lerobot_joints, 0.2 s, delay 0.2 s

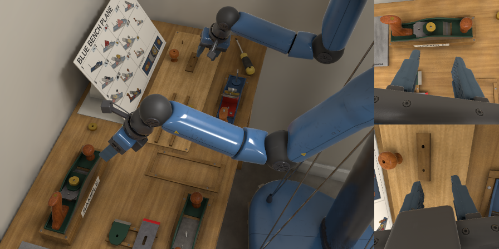R joints 18 -4 103 -7 -79 73, 458 -370 92, 28 -22 -93, -96 0 -29, 45. L joints -5 25 90 0 -80 159, 695 162 254, 57 -5 -82, -38 -90 -21, 50. Torso joints 845. Base. Camera 455 839 1269, 4 -60 -80, -100 -6 0
{"right_j1.pos": 18.4, "right_j2.pos": -3.9, "right_j3.pos": 103.3, "right_j4.pos": -7.2, "right_j5.pos": -79.4, "right_j6.pos": 73.4, "right_grip.pos": 47, "left_j1.pos": -5.0, "left_j2.pos": 24.9, "left_j3.pos": 90.3, "left_j4.pos": 0.1, "left_j5.pos": -80.2, "left_j6.pos": 158.6, "left_grip.pos": 53, "t1.pos": 845.0, "forward.pos": 0.0, "left.pos": 0.0, "turn_left.pos": 0.0}

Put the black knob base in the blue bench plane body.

{"right_j1.pos": 26.3, "right_j2.pos": 4.5, "right_j3.pos": 91.3, "right_j4.pos": -16.5, "right_j5.pos": -84.8, "right_j6.pos": 61.5, "right_grip.pos": 47, "left_j1.pos": -5.0, "left_j2.pos": 24.8, "left_j3.pos": 90.4, "left_j4.pos": 0.1, "left_j5.pos": -80.3, "left_j6.pos": 158.6, "left_grip.pos": 53, "t1.pos": 845.0, "forward.pos": -0.1, "left.pos": 0.0, "turn_left.pos": 0.0}
